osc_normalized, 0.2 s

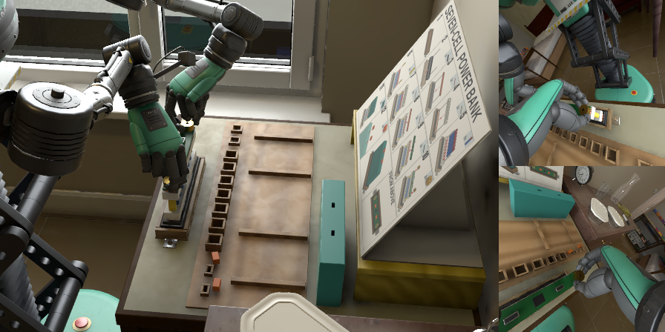R 387 -57 922, 0 0 -100, 59 -81 0, 18, tips 15 31 124, 24 64 126, 6 63 125, -10 43 56, -22 42 51. L 387 117 921, -3 -2 -100, 81 59 -4, 17, tips 16 -31 124, 24 -62 125, 7 -64 125, -10 -42 56, -22 -42 50. Base. Camera 626 -1024 1714, -8 79 -61, 99 11 0

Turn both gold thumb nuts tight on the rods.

[0.000, 0.000, 0.000, -0.014, 0.000, 0.196, 0.58, 0.006, -0.016, 0.001, 0.000, 0.006, 0.000, -0.001, 0.012, 0.001, 0.000, 0.000, 0.000, 0.000, 0.000, 0.000, -0.001, 0.002, 0.001, -0.009, -0.001, 0.208, 0.60, 0.000, 0.007, 0.001, -0.003, -0.009, 0.001, -0.005, -0.016, 0.002, 0.000, 0.000, 0.000, 0.000, 0.000, 0.000, 0.000, 0.000, 0.000]
